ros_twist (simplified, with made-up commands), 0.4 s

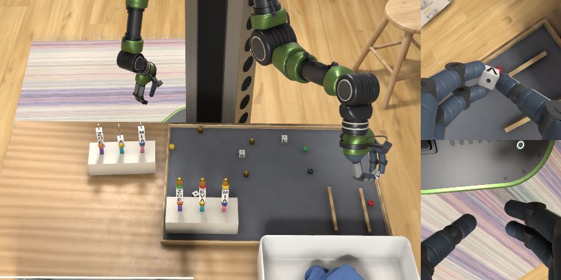R 73 -198 506, 0 -1 -100, 100 0 0, 27, tips 0 -23 145, 12 22 147, -12 22 147. L 269 772 972, -27 42 -86, 96 3 -29, 6, tips 0 12 145, 12 -14 147, -12 -9 146. Base. Camera 1283 1043 2102, -54 -42 -73, -63 78 2

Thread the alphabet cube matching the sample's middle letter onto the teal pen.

right_twist: {linear: {x: 0.000, y: 0.000, z: 0.000}, angular: {x: 0.00, y: 0.00, z: 0.00}}
right_gripper: {position: 0.027}
right_thumb: {thumb_x: 0.000, thumb_y: 0.000, thumb_z: 0.000}
right_index: {index_x: 0.000, index_y: 0.000, index_z: 0.000}
right_middle: {middle_x: 0.000, middle_y: 0.000, middle_z: 0.000}
left_twist: {linear: {x: 0.088, y: 0.001, z: 0.029}, angular: {x: 0.23, y: 0.31, z: -0.58}}
left_gripper: {position: 0.000}
left_thumb: {thumb_x: 0.000, thumb_y: 0.000, thumb_z: 0.000}
left_index: {index_x: 0.000, index_y: 0.000, index_z: 0.000}
left_middle: {middle_x: 0.000, middle_y: 0.000, middle_z: 0.000}
cmd_vel: {linear: {x: 0.000, y: 0.000}, angular: {z: 0.000}}
